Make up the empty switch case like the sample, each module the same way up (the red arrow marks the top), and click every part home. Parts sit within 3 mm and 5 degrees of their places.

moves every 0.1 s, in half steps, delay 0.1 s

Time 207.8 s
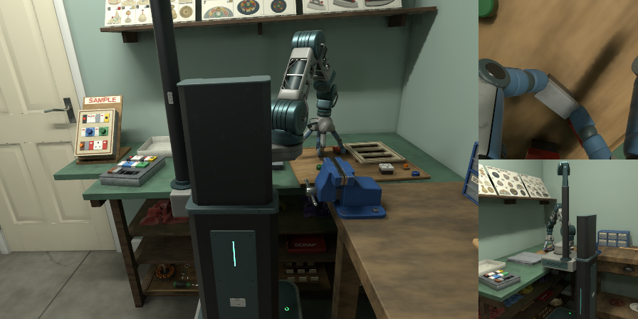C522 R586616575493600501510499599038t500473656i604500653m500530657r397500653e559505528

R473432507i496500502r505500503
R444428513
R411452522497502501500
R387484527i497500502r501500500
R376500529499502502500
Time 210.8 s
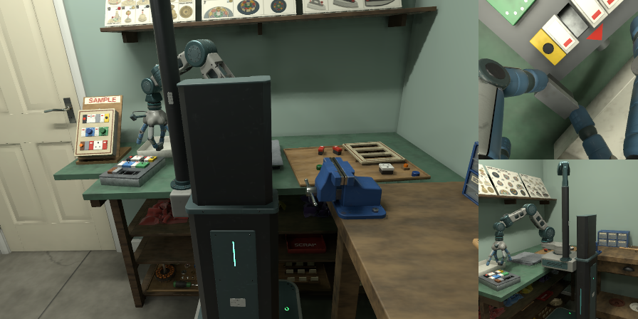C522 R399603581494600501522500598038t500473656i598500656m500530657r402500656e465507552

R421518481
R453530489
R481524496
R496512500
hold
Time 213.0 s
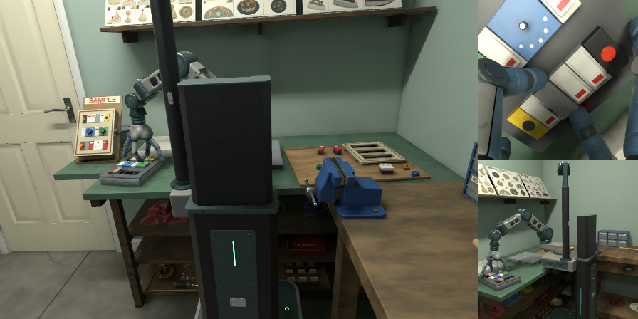C522 R383616577493600502524500597040t500471656i598500656m500530657r402500656e447517553

R502502501m500504500
hold
Rt500498500
hold
R502492501t500498501m500502501
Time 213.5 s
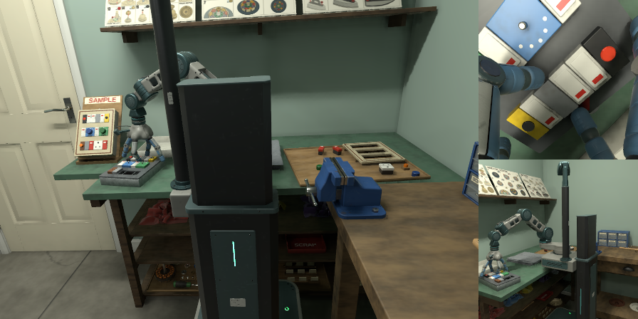C522 R383617577493600502524500597047t500468656i598500656m500533656r402500656e447517553

R502474504t500498501
R508470518t500498501i510500495r490500495
R514484539i515500491r483500490
R514500543t500498500i518500488m500501500r482500489
R509510524t500498500i514500489r486500490
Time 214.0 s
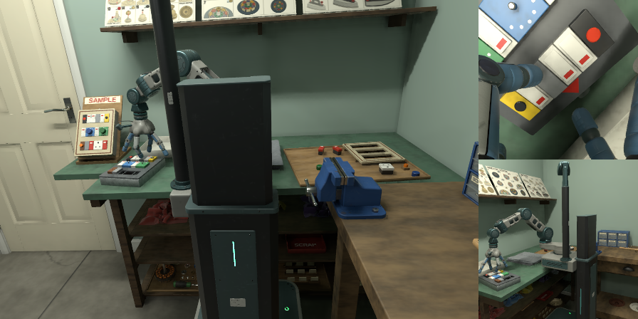C522 R386612582494600502524500597051t500465657i609500650m500535657r391500650e449515554

R502516504i511500491r489500491
R500520500i507500494e498516503
R500520500t500499501
Rt500498502r498500498
hold
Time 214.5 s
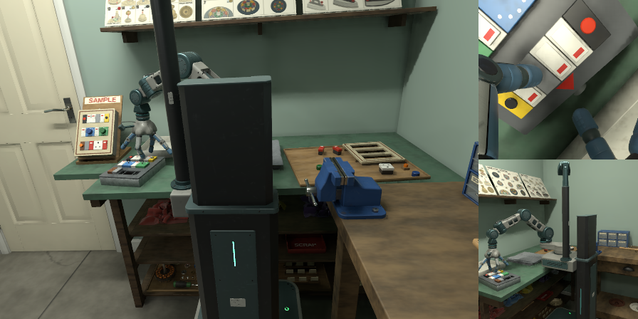C522 R386614584493600501523501597052t500466656i622500639m500536657r377500639e449518556

Rt500496503i501500499
hold
R501508503t500481502m500513500
R501492503t500475501m500516500r499500500
R515472497t500474501i501500500
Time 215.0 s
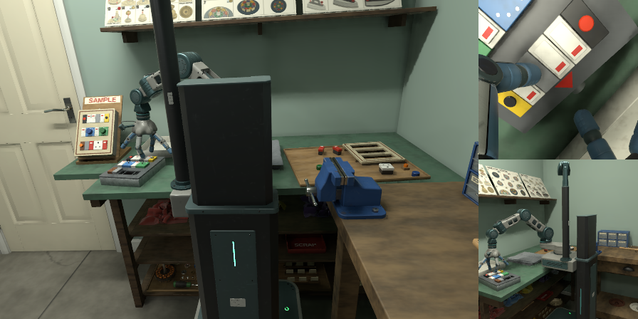C522 R386613584493600501524501597075t500451658i623500638m500545657r376500638e450517556

R546454497503496499500t500489499
R582458502501494498500t500503499
R607480503499492497500t500508500
R618496500499490497500
R623500500499490497500
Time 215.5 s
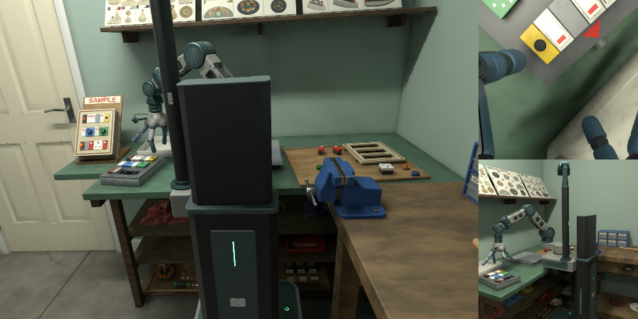C522 R405606584494600501519500598087t500446657i624500638m500552657r376500638e464509554

R625500501499492497500t500501500
R625500501498492496500
R625498501498492496500
R624500503500490496500
R624500503500490496500
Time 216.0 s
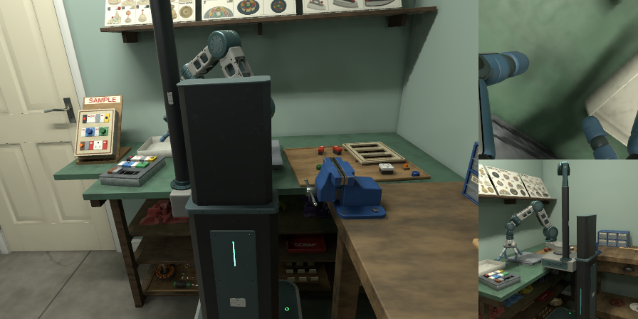C522 R443606585496600501509499600085t500448658i624500638m500552657r376500638e492500548

R622500502498492496500
R623500500498492496500
R623500500499492497500
R622500502499492497500
R624500503500492496500
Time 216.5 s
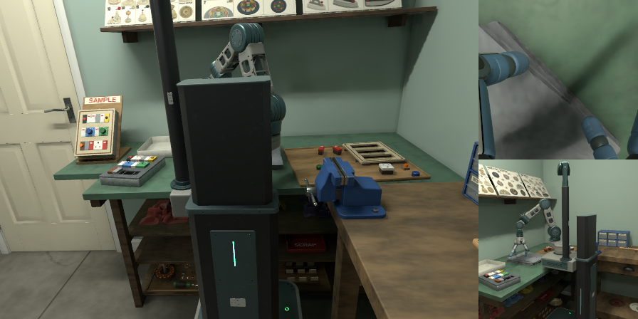C522 R476606585498600500500500600085t500448658i624500638m500552657r376500638e512496540

R624500503500490496500
R622500502499490497500
R622500502499492497500
R623500500500492496500
R623500500500492496500e545504478
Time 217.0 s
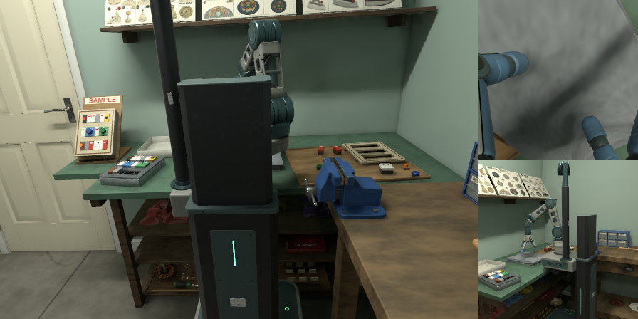C522 R507606586499600501492499600085t500448658i624500638m500552657r376500638e523495533

R624500503499492497500e544508484
R625500501499492497500e539506488
R621500503500492496500e537506492
R622500502500492496500
R625500501500492496500
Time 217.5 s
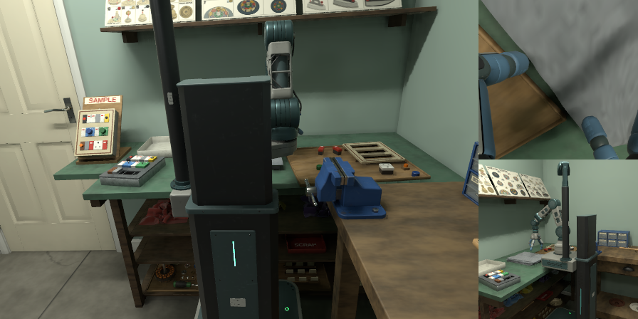C522 R544606586502600500483500599085t500448658i624500638m500552657r376500638e537497529

R622500502502492497500
R622500502502490497500
R625500501500490496500
R624500503500492496500
R621500503502492497500
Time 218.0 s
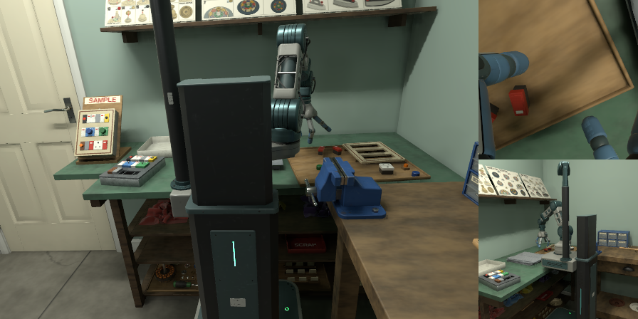C522 R574606587504600501475500597085t500448658i624500638m500552657r376500638e547500531

R622500502502492497500
R620504501502492497500
R612512503502492497500
R584526503500494496500
R545542503499496497500
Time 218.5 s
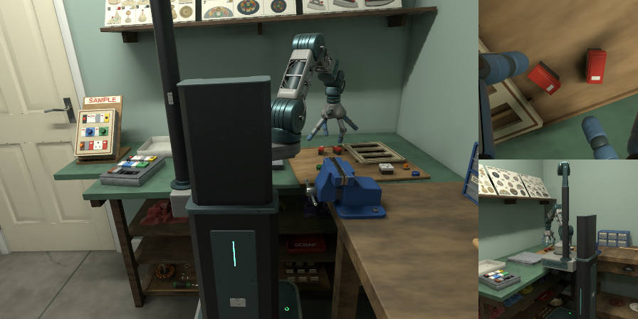C522 R606608587505600502467500595085t500448658i624500638m500552657r376500638e562508536

R514540504501498498500e518524508
R501524503
R497508501
R496504502
hold
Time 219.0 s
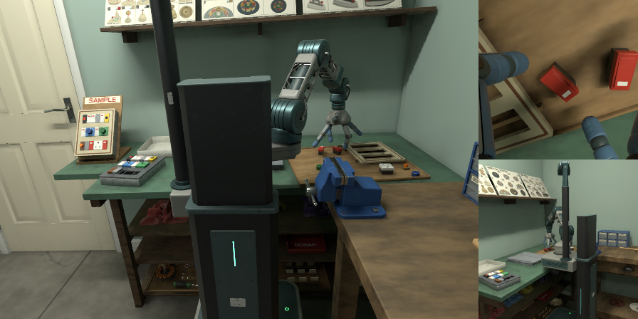C522 R610615587506600502466500594085t500448658i624500638m500552657r376500638e567513538

hold
hold
R500516500501498498500t500512500m500488500
R500532500
R500530500t500512500m500488500
R500518500t500513500m500488500
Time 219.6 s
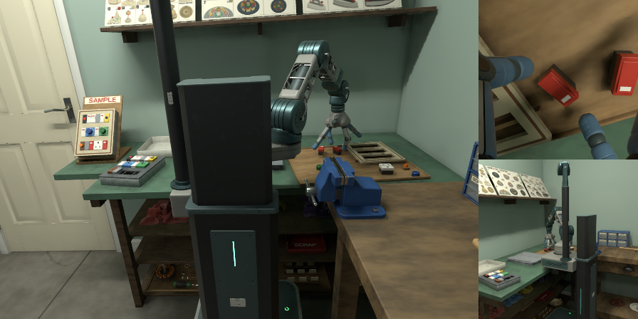C522 R610618587507600503465500594069t500457658i624500638m500544657r376500638e567514539

R498508499t500513500m500489500
Rt500506500m500490500
R500500500t500504499m500495500
Rt500505498m500494498
Rt500515494i497500503m500482492r503500503
